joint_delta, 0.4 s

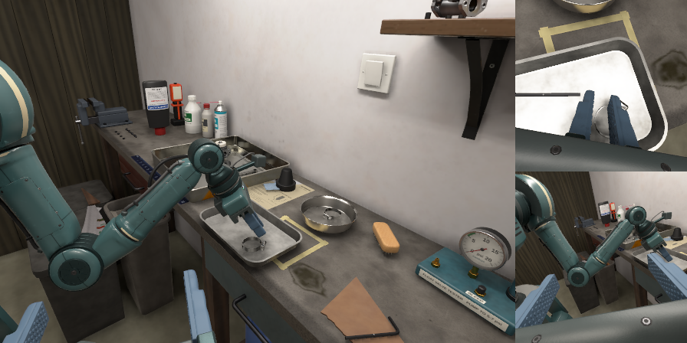R joints 31 28 -20 104 -58 83 -59, 385 -59 235, -31 95 -7, 95 31 2, 110. L joints 21 -8 20 112 -8 -98 166, 507 322 46, 52 8 -85, 17 -99 1, 18. Torso joints 457. Camera 497 -241 445, 1 91 -42, 100 0 3

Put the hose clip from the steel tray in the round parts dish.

R501499499499500500500500 L483494504491501526497500
